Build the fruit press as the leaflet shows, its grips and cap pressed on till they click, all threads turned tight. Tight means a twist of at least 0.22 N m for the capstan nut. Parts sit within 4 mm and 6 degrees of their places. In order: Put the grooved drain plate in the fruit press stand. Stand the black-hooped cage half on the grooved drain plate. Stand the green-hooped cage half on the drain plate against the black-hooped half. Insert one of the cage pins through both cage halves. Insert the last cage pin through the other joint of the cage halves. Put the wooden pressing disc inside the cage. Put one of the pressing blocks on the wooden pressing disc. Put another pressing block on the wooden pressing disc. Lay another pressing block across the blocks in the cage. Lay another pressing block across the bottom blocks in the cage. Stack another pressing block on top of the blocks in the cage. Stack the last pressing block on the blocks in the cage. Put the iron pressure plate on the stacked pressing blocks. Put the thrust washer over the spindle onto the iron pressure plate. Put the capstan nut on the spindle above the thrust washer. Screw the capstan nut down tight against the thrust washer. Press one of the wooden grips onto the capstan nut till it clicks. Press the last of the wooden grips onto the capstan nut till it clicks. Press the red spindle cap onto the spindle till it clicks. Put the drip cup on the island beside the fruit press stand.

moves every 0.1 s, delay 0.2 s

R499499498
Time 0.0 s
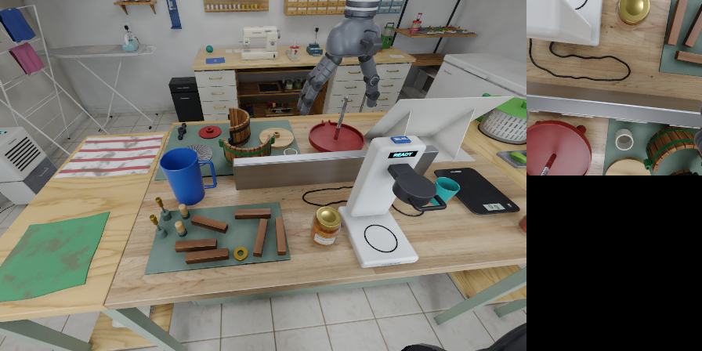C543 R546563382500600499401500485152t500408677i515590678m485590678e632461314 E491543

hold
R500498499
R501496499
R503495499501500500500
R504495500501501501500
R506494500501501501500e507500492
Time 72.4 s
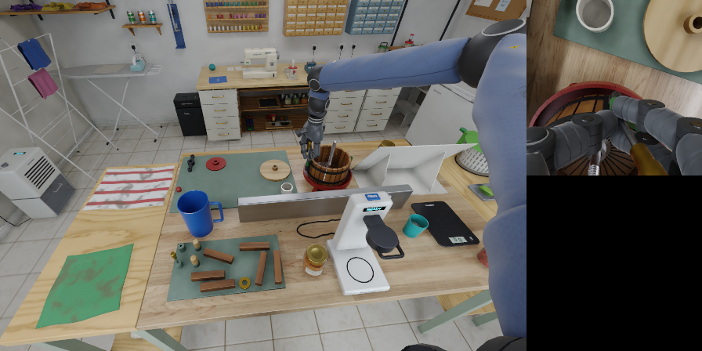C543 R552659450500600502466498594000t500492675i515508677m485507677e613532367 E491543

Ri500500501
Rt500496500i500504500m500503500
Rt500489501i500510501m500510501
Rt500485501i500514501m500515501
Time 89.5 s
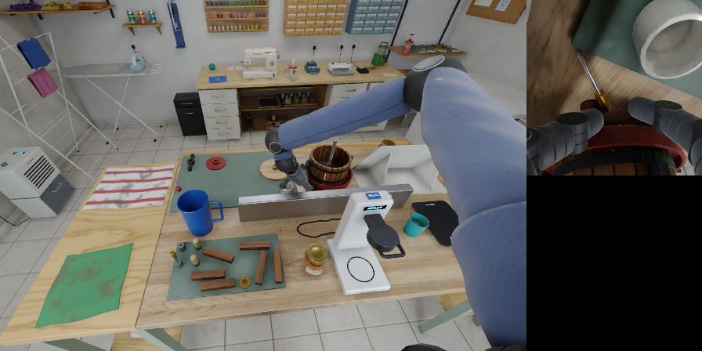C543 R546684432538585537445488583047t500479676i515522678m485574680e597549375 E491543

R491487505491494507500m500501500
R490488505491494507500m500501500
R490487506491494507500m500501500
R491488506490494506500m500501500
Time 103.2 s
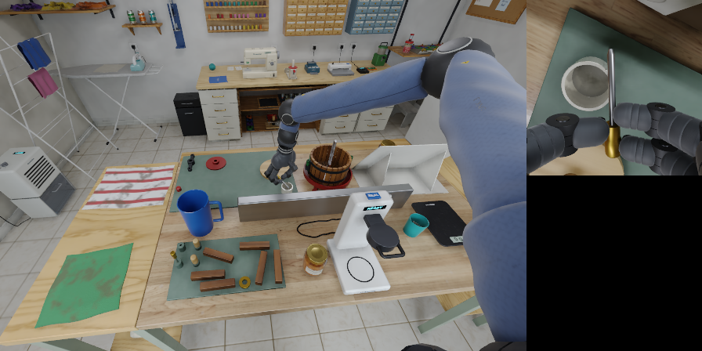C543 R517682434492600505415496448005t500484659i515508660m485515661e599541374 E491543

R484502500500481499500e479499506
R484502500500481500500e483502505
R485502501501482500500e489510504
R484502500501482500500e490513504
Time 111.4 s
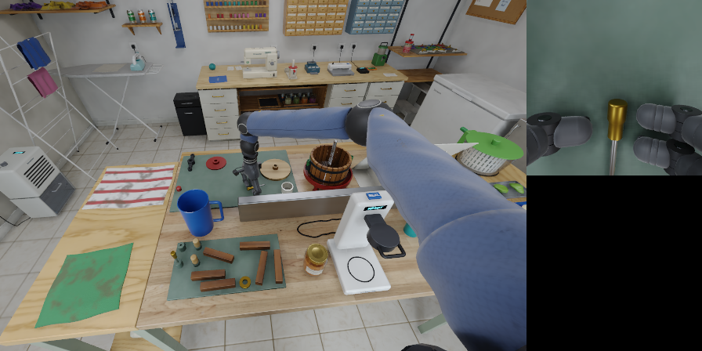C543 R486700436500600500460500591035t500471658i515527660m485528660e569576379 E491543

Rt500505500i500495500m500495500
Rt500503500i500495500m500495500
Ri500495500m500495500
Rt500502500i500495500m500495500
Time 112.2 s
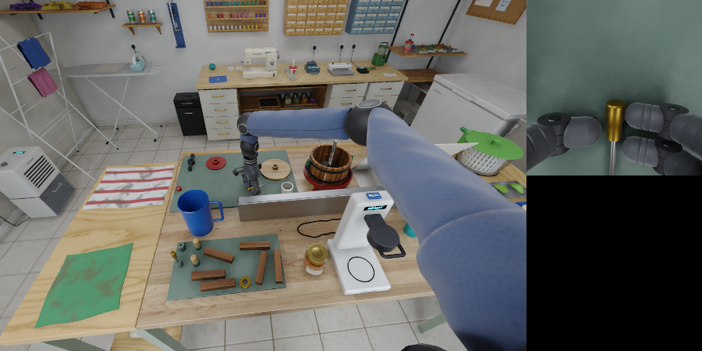C543 R486700436500600500460500591015t500479659i515517660m485517660e569576379 E491543

Rt500499500i500499500m500495500
Ri500501500m500495500
Rt500501499i500498499m500499499
Rt500505498i500497499
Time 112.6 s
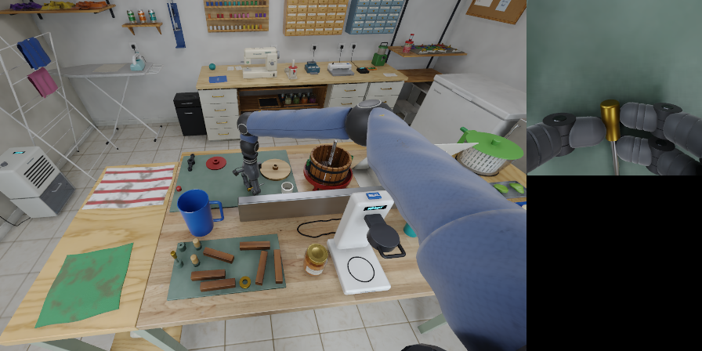C543 R486700437500600500460500591009t500481659i515513660m485511661e569576379 E491543

hold
Rt500505498i500496498m500499499
Rm500497499
hold
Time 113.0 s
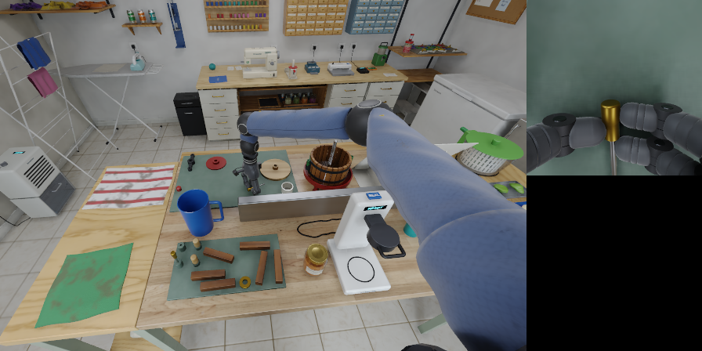C543 R486700436500600500460500591008t500482658i515513660m485512660e569576379 E491543

Rt500503499
hold
hold
R499494499
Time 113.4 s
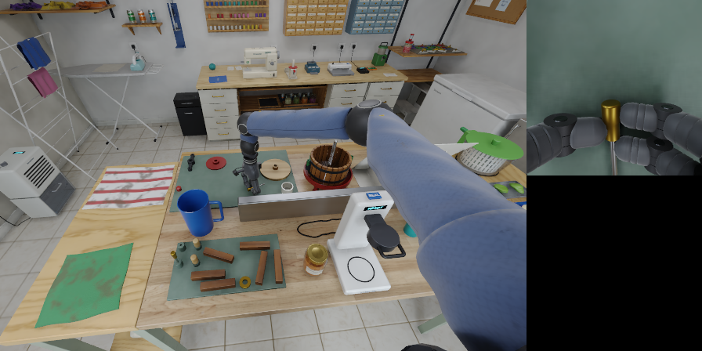C543 R486700436500600500460500591007t500483658i515513660m485511660e569576379 E491543

R499489499
R500486499
R500486499e499492501
R499486498
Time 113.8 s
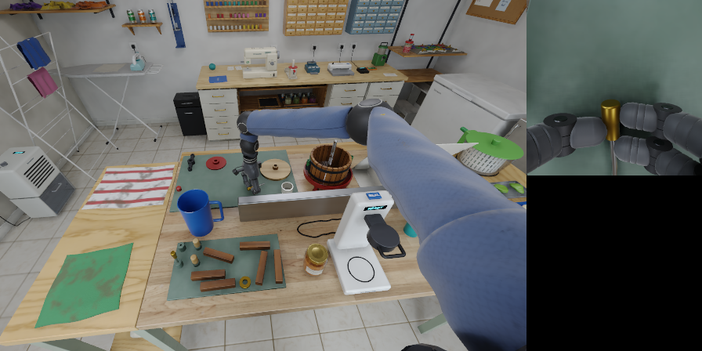C543 R486697436500600500460500591007t500482659i515513660m485511660e570574379 E491543

R499487498
hold
hold
R499498499
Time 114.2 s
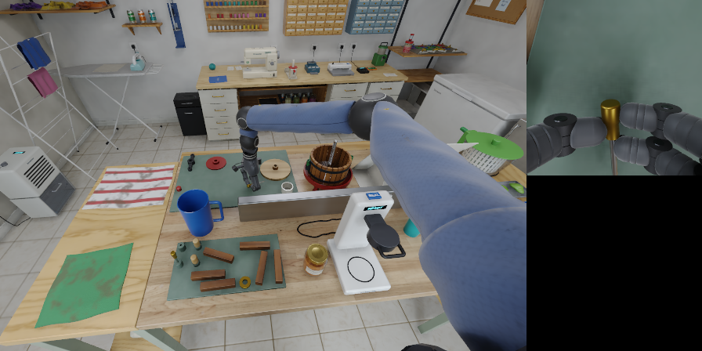C543 R486693436500600500460500591007t500482659i515513660m485511660e571571380 E491543

hold
R499498499
hold
R499492499
R499479499e498482502
R500465499e498459503
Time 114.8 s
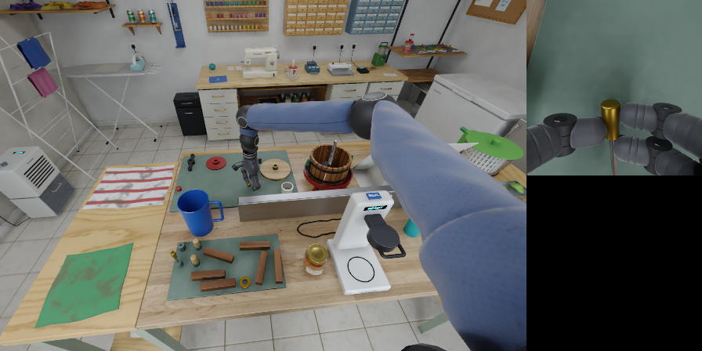C543 R486692436500600500460500591007t500482659i515513660m485511660e571571380 E491543

R500454498
R500449498e497446501
R500450499e497448499
R499455500
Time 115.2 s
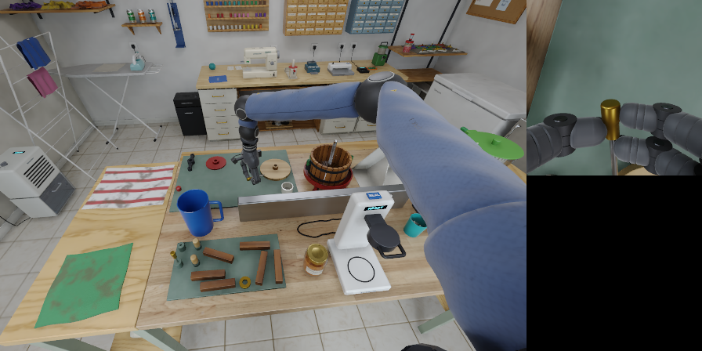C543 R486677436500600500460500591007t500482659i515513660m485511660e572552380 E491543

R500467499e498481499
R500479499e497484499
Re495492500
R499498498
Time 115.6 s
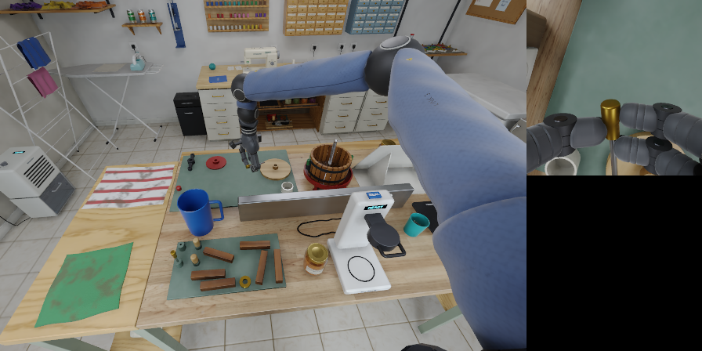C543 R486661437500600500460500591007t500482659i515513660m485511660e572539380 E491543

hold
hold
B498503497
B493511486
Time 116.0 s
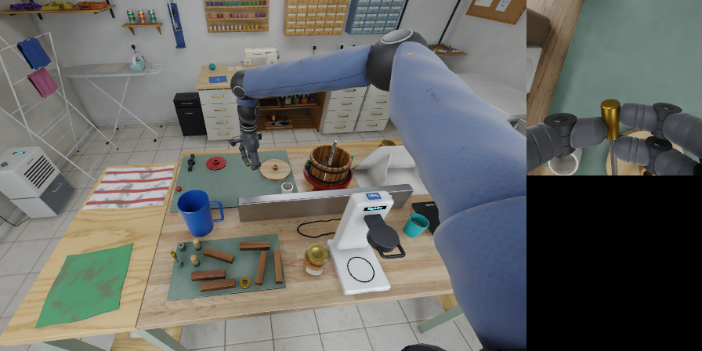C543 R486660437500600500459500591007t500482659i515513660m485511660e571538379 E491543

B486522471
B479534457
R497496495501500500500 B474543447
B470550438
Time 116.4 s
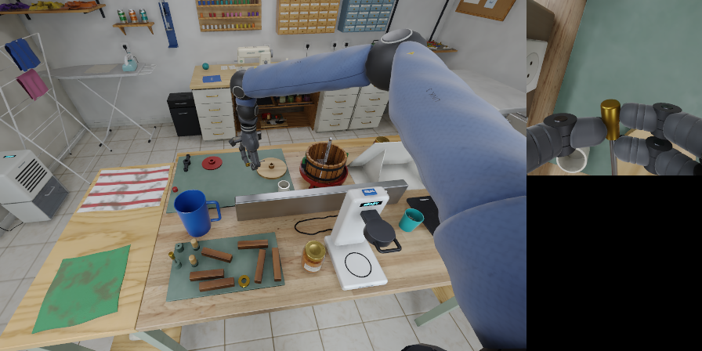C544 R485660435500600499459501591007t500482659i515513660m485511660e570538377 E491543

R498499498 B468553433
B468553434
B470550437
B473545443
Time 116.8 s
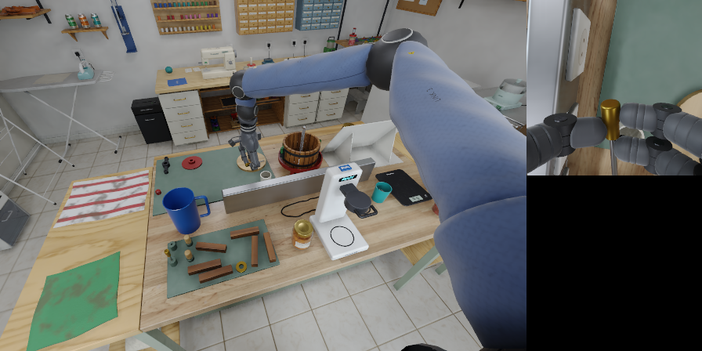C543 R486660437500600500460500591007t500482659i515513660m485511660e573538377 E491543

B478535455
B484524469
B491513484
hold
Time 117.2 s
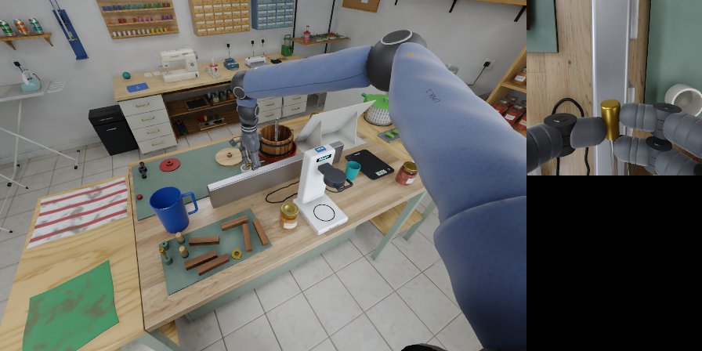C543 R486660438500600500460500591007t500482659i515513660m485511660e573539379 E491543

hold
hold
hold
hold
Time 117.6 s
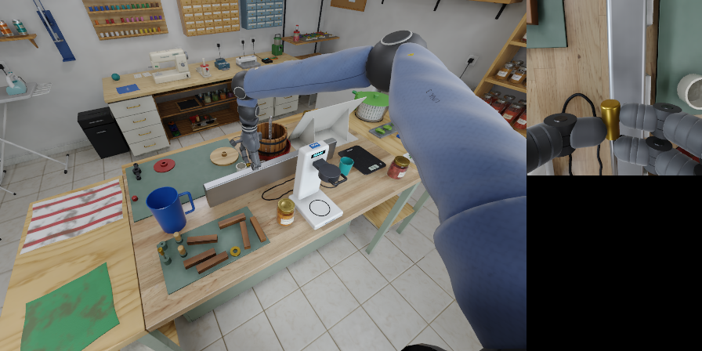C543 R486661437500600500460500592007t500482659i515513660m485511660e571539379 E491543

hold
hold
hold
R500488499
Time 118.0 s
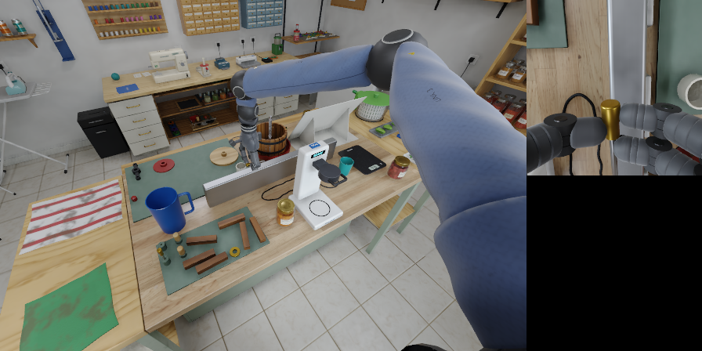C543 R486660436500600500460500591007t500482659i515513660m485511660e572538380 E491543

R499476499
R499466499e499478497
R499465498e493469496
R499467499e494473496
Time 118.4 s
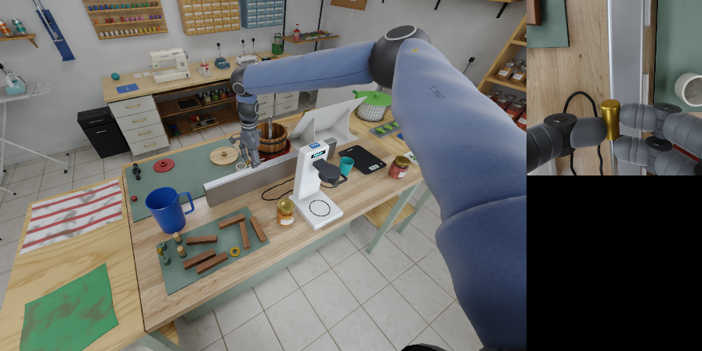C543 R486654436500600500460500591007t500482659i515513660m485511660e572533378 E491543

R499477498e496484497
R499489499e497495499
Re496502501
R500499499
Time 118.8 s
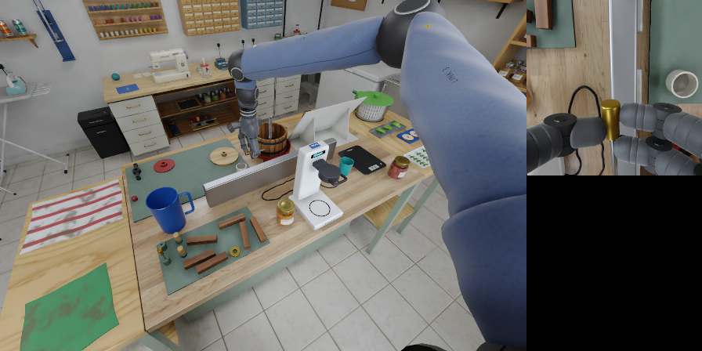C543 R486643437500600500460500591007t500482659i515513660m485511660e572524377 E491543

hold
hold
hold
R498498497
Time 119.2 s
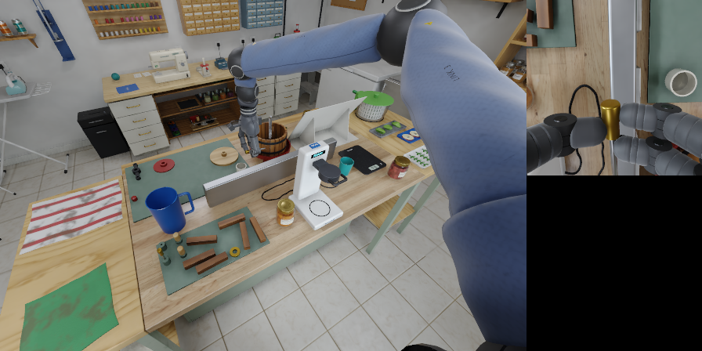C543 R486643437500600500460500591007t500482659i515513660m485511660e572524377 E491543

hold
hold
hold
B501498500
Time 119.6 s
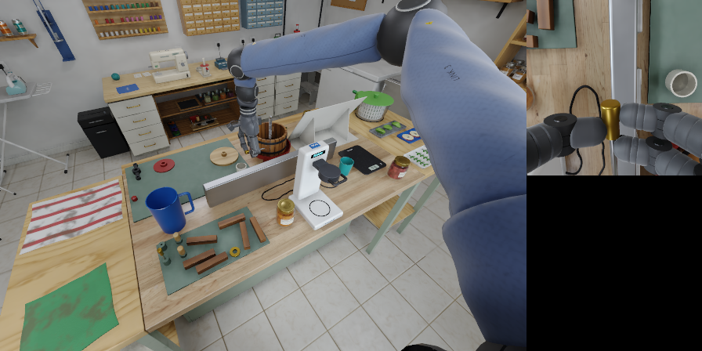C543 R486643436500600500460500591007t500482659i515513660m485511660e572524377 E491543

B504490500
B508480500
B511470500
B515462500
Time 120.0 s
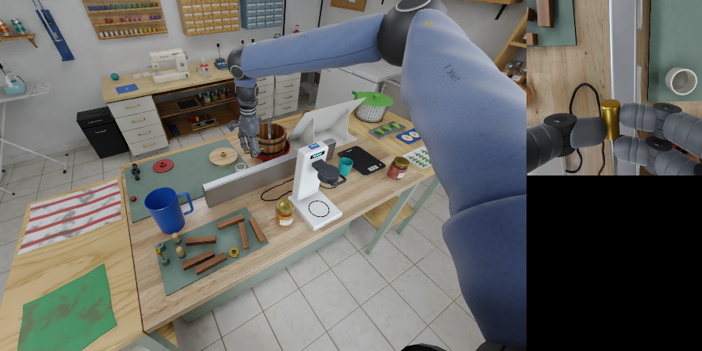C543 R487642437500600500459500591007t500482659i515513660m485511660e574524378 E491543

B518455500
B519452500
B519451500
B519452500
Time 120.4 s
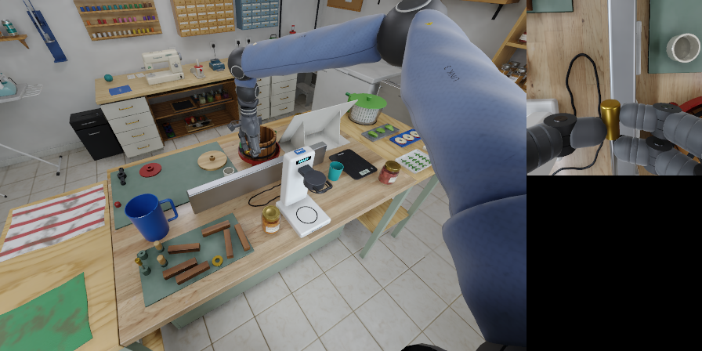C543 R486643437500600500460500591007t500482659i515513660m485511660e572524377 E491543

B517456500
B514463500
B511471500
B508481500
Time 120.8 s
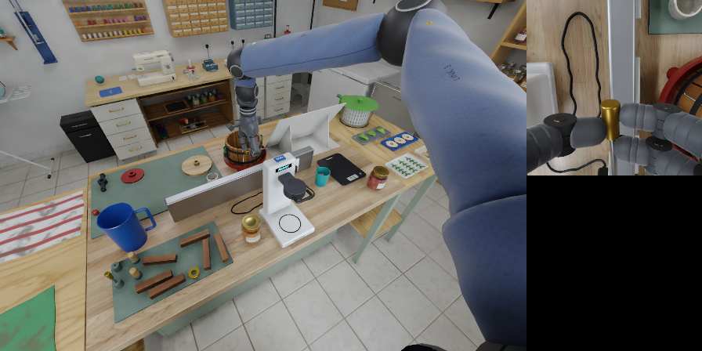C543 R485643436500600500460500591007t500482659i515513660m485511660e571524376 E491543

hold
Rt500504498m500499500
hold
hold
